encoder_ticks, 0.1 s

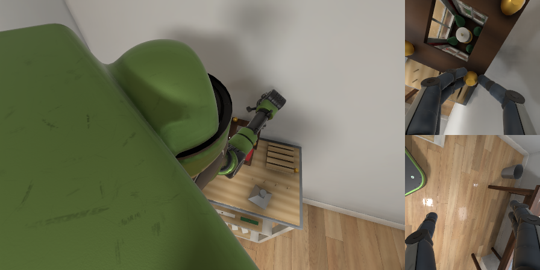R joints 21 -21 111 0 -105 0, 339 -316 111, 40 -15 -90, 85 -31 43, 126, tips 0 -75 146, 12 74 147, -12 74 147. L joints 29 26 73 -24 -70 -138, 576 542 212, -2 -4 -100, 36 93 -4, 20, tips 0 18 145, 12 -18 147, -12 -21 147. Torso joints 842. Base. Head 68 55. Camera 60 69 998, 22 54 -82, 93 -38 0
2282,1810,3310,2048,856,2043,126,0,-75,146,12,74,147,-12,74,147,2379,2342,2880,1770,1249,477,20,0,18,145,12,-18,147,-12,-21,147,842,0,0,2048,2818,2669

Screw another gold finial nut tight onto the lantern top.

2282,1811,3310,2048,856,2043,126,0,-75,146,12,74,147,-12,74,147,2356,2411,2769,1623,1037,910,22,0,19,145,12,-19,147,-12,-21,147,842,0,0,2048,2818,2669
